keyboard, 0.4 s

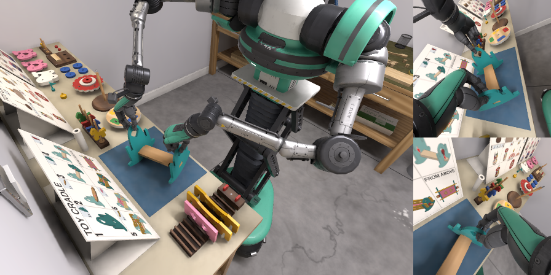R -235 596 616, 24 96 -17, -86 29 42, 5, tips 15 36 124, 24 56 126, 6 56 126, -10 43 56, -22 42 51. L -61 603 527, 0 100 2, 95 0 -30, 4, tips 15 -36 125, 24 -55 126, 7 -57 125, -10 -43 56, -22 -42 50. Base. Camera 747, 4 72 70, 100 -6 0

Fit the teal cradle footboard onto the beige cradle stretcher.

R> x5 L> a5 f1 w5 k1 e2 l3 x4
